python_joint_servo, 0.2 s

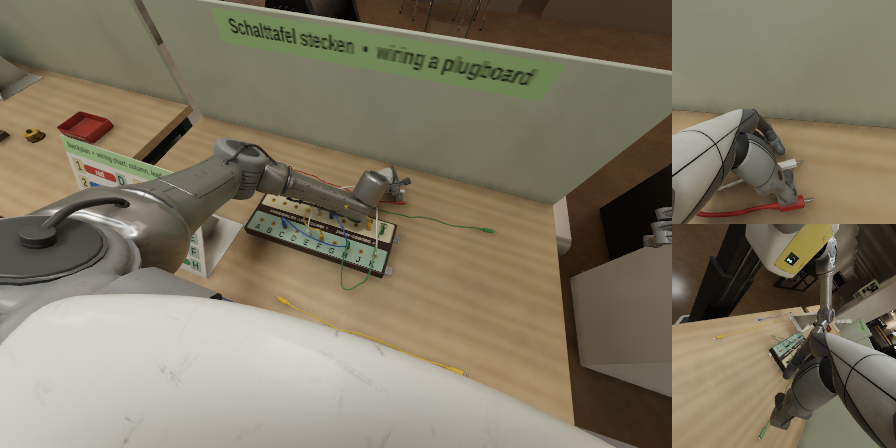R joints 48 103 -61 104 -38 71 69, 445 -400 1151, 19 6 -98, -32 95 0, 12, tips 16 31 122, 18 71 124, 7 47 80, -11 44 72. L joints 54 27 -93 77 0 -44 146, 704 -11 810, 21 -54 -82, -93 -37 0, 13, tips 16 -30 122, 18 -72 124, 7 -47 80, -11 -44 71. Torso joints 815. Base. Head 19 59. Camera 119 20 1498, 48 17 -86, 32 -95 0
right.servo_j([0.845, 1.805, -1.057, 1.824, -0.670, 1.243, 1.203])
right.gripper.move(0.012)
right.move_thumb(0.016, 0.031, 0.122)
right.move_index(0.018, 0.071, 0.124)
right.move_middle(0.007, 0.047, 0.080)
right.move_ring(-0.011, 0.044, 0.072)
left.servo_j([0.940, 0.479, -1.615, 1.351, -0.002, -0.770, 2.543])
left.gripper.move(0.013)
left.move_thumb(0.016, -0.030, 0.122)
left.move_index(0.018, -0.072, 0.124)
left.move_middle(0.007, -0.047, 0.080)
left.move_ring(-0.011, -0.044, 0.071)
torso.move(0.815)
base.move(0.000, 0.000, 0.000)
head.move(0.330, 1.030)

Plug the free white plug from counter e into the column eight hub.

right.servo_j([0.845, 1.804, -1.057, 1.823, -0.670, 1.244, 1.203])
right.move_thumb(0.017, 0.031, 0.122)
right.move_index(0.017, 0.071, 0.123)
left.servo_j([0.935, 0.469, -1.612, 1.339, -0.012, -0.779, 2.548])
left.gripper.move(0.011)
left.move_thumb(0.016, -0.032, 0.122)
left.move_index(0.018, -0.070, 0.124)
left.move_middle(0.007, -0.047, 0.081)
left.move_ring(-0.010, -0.044, 0.071)
